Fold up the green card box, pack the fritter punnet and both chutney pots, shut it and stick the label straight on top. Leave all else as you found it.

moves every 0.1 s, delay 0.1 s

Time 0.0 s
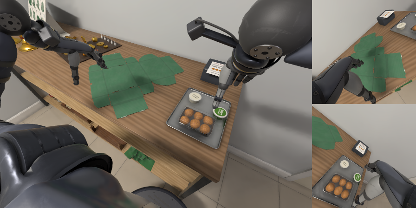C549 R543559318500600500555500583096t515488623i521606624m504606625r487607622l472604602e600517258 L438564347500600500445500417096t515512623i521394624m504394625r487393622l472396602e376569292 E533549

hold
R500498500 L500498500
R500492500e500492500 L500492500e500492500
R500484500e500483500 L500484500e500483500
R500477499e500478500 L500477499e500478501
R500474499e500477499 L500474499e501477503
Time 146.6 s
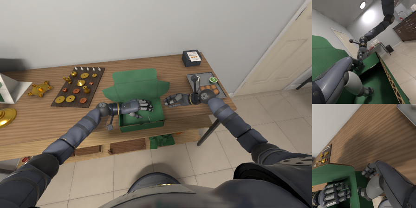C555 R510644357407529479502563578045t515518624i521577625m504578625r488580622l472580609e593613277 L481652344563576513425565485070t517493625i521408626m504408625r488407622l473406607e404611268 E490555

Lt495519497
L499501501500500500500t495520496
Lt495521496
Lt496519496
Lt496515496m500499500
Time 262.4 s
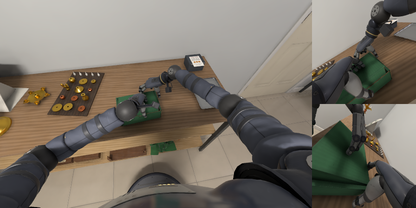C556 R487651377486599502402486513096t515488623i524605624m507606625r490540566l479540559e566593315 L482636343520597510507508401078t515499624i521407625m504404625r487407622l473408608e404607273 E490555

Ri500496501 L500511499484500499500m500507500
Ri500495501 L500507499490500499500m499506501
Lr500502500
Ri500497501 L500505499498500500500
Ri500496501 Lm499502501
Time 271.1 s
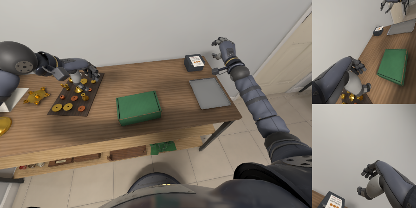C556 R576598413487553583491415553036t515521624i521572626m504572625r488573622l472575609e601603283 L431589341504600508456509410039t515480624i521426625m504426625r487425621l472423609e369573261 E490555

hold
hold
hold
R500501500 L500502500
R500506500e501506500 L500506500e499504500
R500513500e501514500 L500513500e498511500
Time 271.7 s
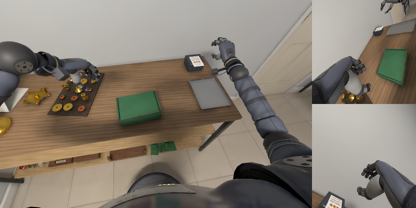C556 R575598413486553584491415552036t515521624i521572626m504572625r488573622l472575609e600604283 L432589341504600508456509410039t515480624i521426625m504426625r487425621l472423609e369573261 E490555

R500519500e500520500 L500519500e499518500
R500523500e499522500 L500524500e500522499
R500527500e498523499 L500527500e500523498
R500524500e499522500 L500524500e500522498
R500520500e500521500 L500521500e500521499
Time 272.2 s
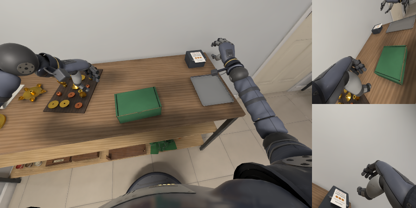C556 R575599413486553584491415552036t515521624i521572626m504572625r488573622l472575609e600604283 L432591341504600508456509410039t515480624i521426625m504426625r487425621l472423609e368573260 E490555

R499520500e500520500 L500519500e500521500
R500519500e500520500 L500518500e500520500
R500519500e500520500 L500519500e500519500
R500519500e500520500 L500520499e500520499
R500520500e500520500 L500520500e500520499
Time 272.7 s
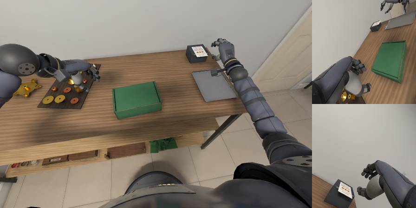C556 R575599413486553584491415552036t515521624i521572626m504572625r488573622l472575609e600604283 L432591341504600508456509410039t515480624i521426625m504426625r487425621l472423609e368573260 E490555

R500519500e501520500 L500519500e500520500
R500520499e501521500 L500520500e500521500
R500521499e500521500 L500521500e500521500
R500520500e500520500 L500520500e500520500
R500517500e501519501 L500517500e500519500
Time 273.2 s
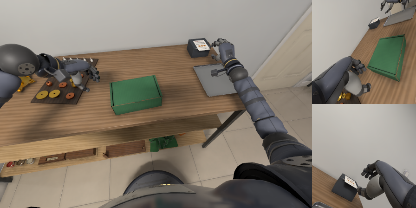C556 R575599413486553584491415552036t515521624i521572626m504572625r488573622l472575609e600604283 L431591341504600508456509410039t515480624i521426625m504426625r487425621l472423609e368573260 E490555

R500512500e502517501 L500513500e500517502
R500506500e502510501 Lm500499500e500510501
hold
L500500499
hold
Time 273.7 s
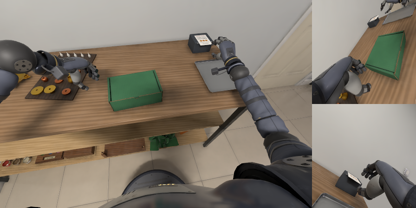C556 R575597413486553584491415552036t515521624i521572626m504572625r488573622l472575609e601603283 L431588341504600508456509410040t515480624i521426625m504426625r487425621l472423609e368572261 E490555

hold
R498506512501500501500
R496512524503500501500
R494514530504500501500
R494513530504500500500
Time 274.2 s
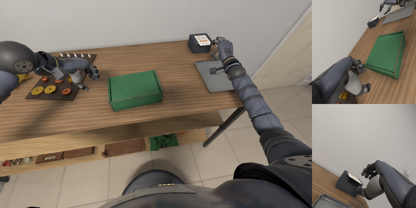C556 R574600418486551585492414550036t515521624i521572626m504572625r488573622l472575609e597603288 L432589341504600508456509410040t515480624i521426625m504425625r487425621l472423609e368572261 E490555

R495509528503500500500
R496506525
R496502525
R496500524
R498500515
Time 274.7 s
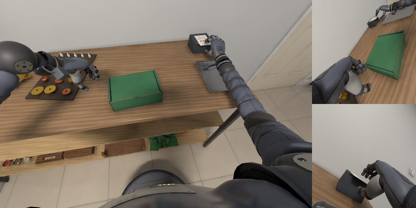C556 R572604433485547587492412547036t515521624i521572626m504572625r488573622l472575609e587598302 L432589341504600508456509410040t515480624i521426625m504425625r487425621l472423609e368572261 E490555

hold
hold
R500499499
Rt500504500i500495500m500495500r500496500l500497500
Rt500505500i500494500r500495500l500496500
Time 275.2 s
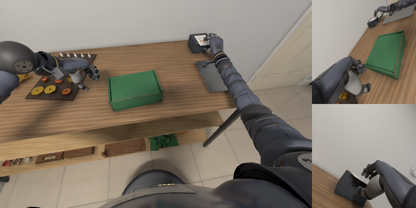C556 R571604437486547587493412547036t515521624i521572626m504572625r488573622l472575609e585596306 L431589341504600508456509410040t515480624i521426625m504425625r487425621l472423609e368572261 E490555

Rm500495500r500495500l500495500
Rt500504500i500494500m500494500r500495500l500495500
Rt500504500i500494500m500495500r500495500l500495500
Ri500494500m500494500r500495500l500495500
Rt500504500i500494500m500494500r500495500l500494500
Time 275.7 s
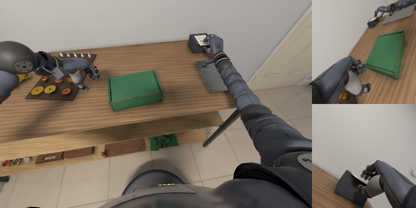C556 R571604437486547587492412547021t515528624i521564626m504564626r488565622l472568610e585596306 L431589341504600508456509410040t515480624i521426625m504425625r487425621l472423609e368572261 E490555

Rt500504500i500494500m500494500r500495500l501494500
Rt500504500i500494500m500494500r500495500l501494500
Rt500504500i500494500m500494500r500495500l500494500
Rt500504500i500494499m500494499r500495500l500494500
Rt500504500i500498499m500499499r500495500l500494500
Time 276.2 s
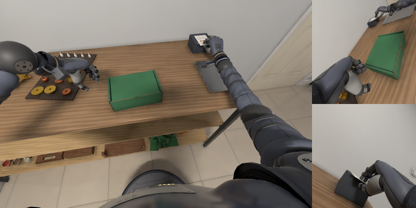C556 R571604437486547587492412547007t515533624i521555626m504556626r488558622l473559610e585596306 L432589341504600508456509410040t515480624i521426625m504425625r487425621l472423609e368572261 E490555

Rt500505500r500495500
Rt500505500
Rt500505500
Rt500501500l500498500
Rt500505498i500496499m500498499r500498499
Rt501509497i499494498m500497499r500497499
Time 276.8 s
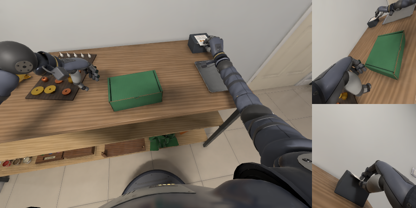C556 R571604437486547587492412547002t515538625i521555626m504555625r487553622l472553610e585596306 L432589341504600508456509410040t515480624i521426625m504425625r487425621l472423609e368572261 E490555

Rt501511496i499493498m500496499
R501499499i499493497
R501493496t501510496m500496498r501496498l500499500
R502487492i500493497
R502483489
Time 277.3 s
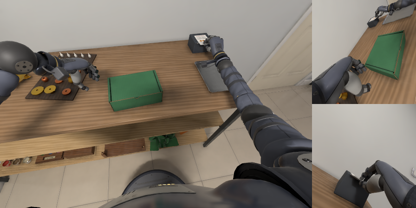C556 R571603437486547587492412547000t515541624i521553625m504554625r487552622l472551610e585596305 L432589341504600508456509410040t515480624i521426625m504425625r487425621l472423609e368572261 E490555

R502481488
R502483491
R501483492499500500500t500508498r500501500
R502472488492500499500
R501462482486500498500
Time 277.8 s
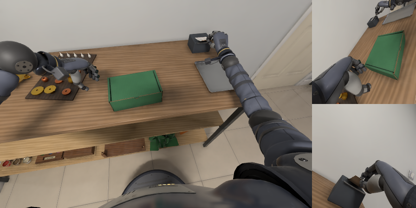C556 R572594432486548587492412547000t516542623i521553625m504553624r488549620l472550610e592597300 L432589341504600508456509410040t515480624i521426625m504425625r487425621l472423609e368572261 E490555

R489468474487500498500
R473482470491500499500
R462491469495499499500
R459492468497499499500
R458493467497500500500
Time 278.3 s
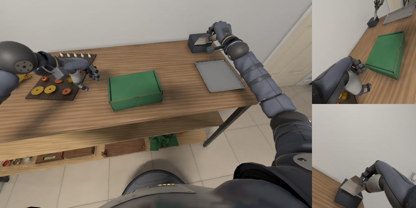C556 R563581418487563576490423563000t515542624i521553625m504553625r488550621l472550610e603591295 L432589341504600508456509410040t515480624i521426625m504425625r487425621l472423609e368572261 E490555

R458493466497500500500
R457494467
R457494467498499499500
R458495467497499499500
R458494467497500500500
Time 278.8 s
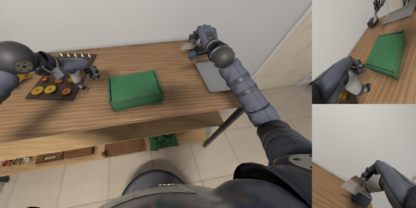C556 R540578399488567573489426566000t515542624i521553625m504553625r488550621l472550610e596600293 L432589341504600508456509410040t515480624i521426625m504425625r487425621l472423609e368572261 E490555

R457494467497500500500
R457494467e476509508
R458498467501499500500
R458501466504499501500
R457504465507499501500
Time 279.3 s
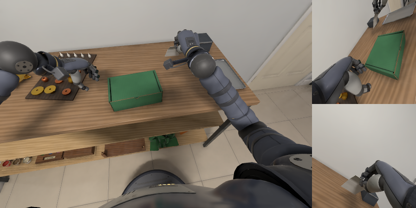C556 R517575381488569572489427568000t515542624i521553625m504553625r488550621l472550610e583607296 L432589341504600508456509410040t515480624i521426625m504425625r487425621l472423609e368572261 E490555

R457505466509499501500
R458506466509500502500e469521483
R458506466509500502500
R458506466509499501500
R457506466509499501500e474511486
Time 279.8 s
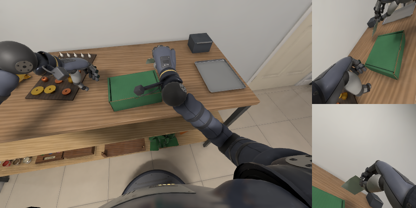C556 R494577363485557581491418556000t515542624i521553625m504553625r488550621l472550610e565618287 L432589341504600508456509410040t515480624i521426625m504425625r487425621l472423609e368572261 E490555

R457506466509500502500e479505494
R461507469510500502500e480505492
R474515479513500502500e493506487
R487521489514500503500e508505487
R496515496510499502500
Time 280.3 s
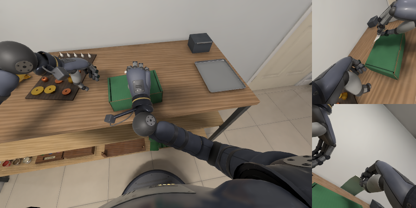C556 R474582347484540590493408539000t515542624i521553625m504553625r488550621l472550610e555623281 L432589341504600508456509410040t515480624i521426625m504425625r487425621l472423609e369572261 E490555

R500506499
hold
hold
R501508499 L513500506498506502500
R501516497 L527500512497512503500
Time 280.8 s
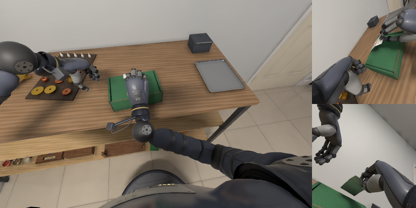C556 R472585346482531593495405531000t515542624i521553625m504553625r488550621l472550610e557624279 L432589341504600508456509410040t515480624i521426625m504425625r487425621l472423609e368572261 E490555

R502520497 L533500515496515504500
R502520495 L532501514496515504500
R501518492 L532500513496515504500
R501516492 L532500513496515503500
R502510495 L532500513496514503500
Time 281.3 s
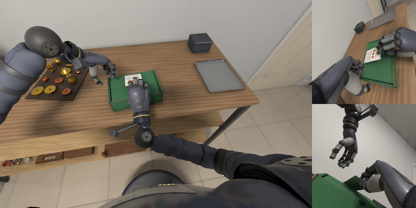C556 R473595343482531593495405531000t515542624i521553625m504553625r488550621l472550610e560625275 L447590348498600500435499424040t515480624i521426625m504425625r487425621l472423609e380573279 E490555

L532501513496514504500
L531501514496515504500
L529501513497514503500
L518500507498508502500
L506500502
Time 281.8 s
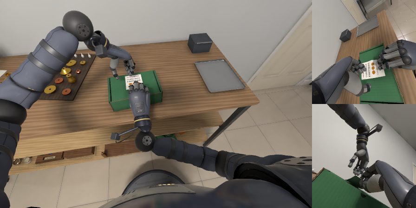C556 R473598342482531593495405531000t515542624i521553625m504553625r488550621l472550610e561625273 L464590355491599494417489445040t515480624i521426625m504425625r487425621l472423609e396570295 E490555

hold
hold
L500514500
L501528500
L500526500
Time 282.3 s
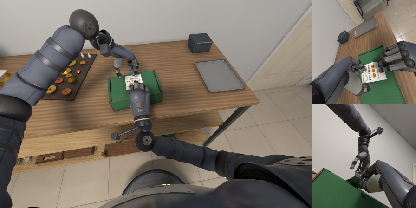C556 R473597342482531593495405531000t515542624i521553625m504553625r488550621l472550610e561625274 L465592356490599493416488447040t515480624i521426625m504425625r487425621l472423609e397570296 E490555

L499515500
L500510500
L500510499
L499509499i500498501
hold
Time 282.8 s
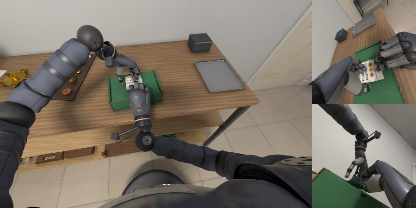C556 R473598342482531593494405531000t515541624i521552625m504554625r488551621l472550610e561625274 L465600356490599494416489447039t515480624i521428624m504425625r487425621l472423609e397575294 E490555

Li500496501
Rt499509496 L499508499i500495501
Rt499507497i499496499m501498499
R500497499t500503499i500499500m500499500r500499500 Li500494501
R500495499t500499500i500501500m500501500r500501500l500501500
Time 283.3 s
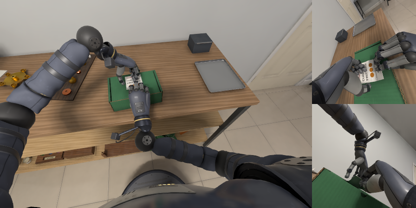C556 R473598342482531593494405531000t515540624i521552625m504553625r488551621l472550610e561625274 L465600356491599495416490447039t515480624i521428625m504425625r487425621l472423609e397575294 E490555

R500494499t500498500i500503500m499503500r500503500l500503500 Li500493501
R500494499t500498500i500504500m500504500r500504500l500504500 Li499492502
R500495498t500499499i500505500m500505500r500505500l500505500 Lm501500500
Rt500493498i500511500m500510500r500509500l500513500 Li499492502
Rt500494498r500509500l500512500 Li500491501
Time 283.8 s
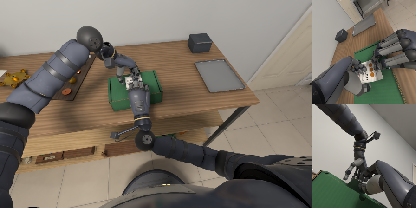C556 R473596342482531593494405531010t515531626i521556625m504557625r488555621l472554610e561625274 L466600356491599494416489447039t515480624i521428625m504425625r487425621l472423609e397575294 E490555

Ri500508501m500507501r500509500 Li500491501
Rl500506500 Li500490501m500500501
hold
Rt501504499 Li500490501m499501501
Rt501505499 Li500490501
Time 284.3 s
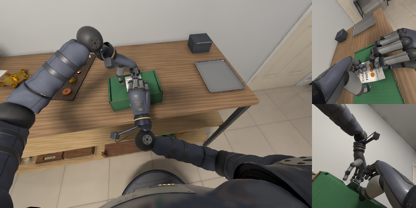C556 R473595342482531593494405530028t515523624i521566626m504566625r488566621l472568610e561625274 L465600356491599494416489447039t515480624i521427625m505426625r487425621l472423609e397575294 E490555

Rt501506499 Li500490501
R500499496 Li500489501
R502498491t501506499 Lm500499501
R503497486
R503496482t500508499e504502494 Li500489501
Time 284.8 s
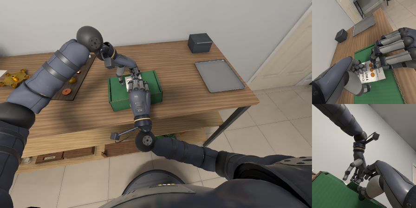C556 R474595341482531593494405531028t515523625i521566626m504566626r488566621l472569610e561625273 L466600356491599494416489447038t515480624i521427625m504427625r487425621l472423609e397575293 E490555

R504495481t500509499
R507495484499500500500t500504500 L498508501m499497500
R523494501497500499500t500499501
R539491517494500499500t500497501
R548489525493500499500e542487508 Li499493500
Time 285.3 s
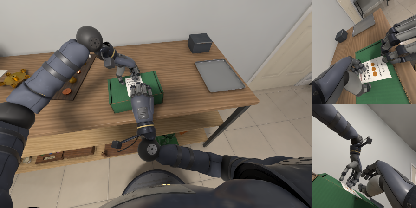C555 R479593334482533593494405532021t515530624i521566626m504566626r488566621l472569610e566626271 L466600356491599495416490447041t515480624i521424626m503425625r487425621l472423609e397575294 E490555

R549489525494500499500e544482511 Lm501499500
R545489530495500499500t500499500e541479513 Li499493500
R540490535495501499500e536477515 Lm501499501
R537491539495501499500e533475517 Li499494501
R537491541495500499500e532472516 Lm500500501
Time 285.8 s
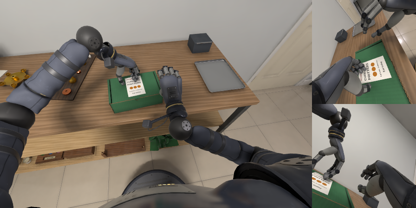C555 R503587349483543589492410542024t515528625i521566626m504566626r488566621l472569610e588616276 L465600356491599495416490447041t515480624i521424625m504425625r487425621l472423609e397575294 E490555

R537492542495500499500e531471514 Li499495501
R534492538495500499500e527472511 Li499496501
R521495524e515481507 Li499497501
R507499509499501500500 Li500498501
Lm500499500
